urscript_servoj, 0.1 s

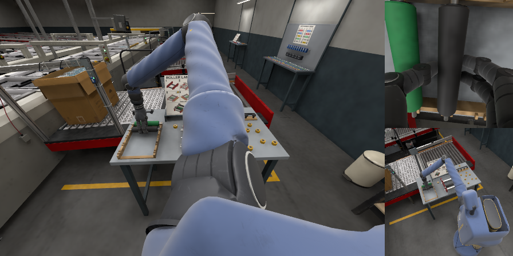R joints -33 117 2 96 -54 15 2, 627 -769 42, 3 -6 -100, -32 94 -6, 33, tips 0 -27 175, 15 29 178, -15 29 178. Torso joints 673. Base. Head -74 37. Camera 79 -93 653, 22 -77 -60, -96 -28 0
servoj([-0.5789, 2.0473, 0.0392, 1.6762, -0.9397, 0.2617, 0.0409])
rq_move(200)
set_thumb([0.000, -0.027, 0.175])
set_index([0.015, 0.029, 0.178])
set_middle([-0.015, 0.029, 0.178])
set_torso([0.673])
set_base([0.000, 0.000, 0.0000])
set_head([-1.2883, 0.6398])

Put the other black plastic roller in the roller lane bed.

servoj([-0.5243, 2.0546, 0.0223, 1.6790, -0.9732, 0.2932, 0.0290])
rq_move(224)
set_thumb([0.000, -0.001, 0.165])
set_index([0.015, 0.005, 0.170])
set_middle([-0.015, 0.005, 0.170])
set_base([0.000, 0.000, -0.0004])
set_head([-1.2872, 0.6400])
